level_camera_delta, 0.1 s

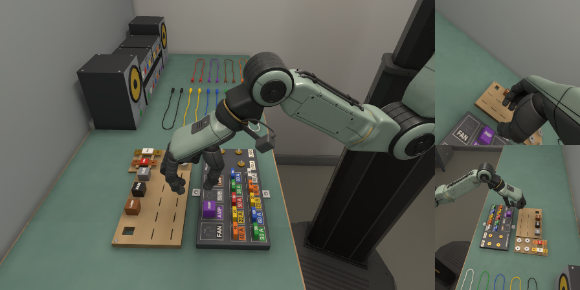R -42 406 364, -2 100 0, -100 -2 -3, 37, tips 19 28 148, 31 84 150, 8 85 150, -13 49 79. Base. Camera 525, 1 63 77, 100 -2 0

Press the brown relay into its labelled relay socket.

R453483502500502499501t500500500i500501500m499499500r500499499 B500500500
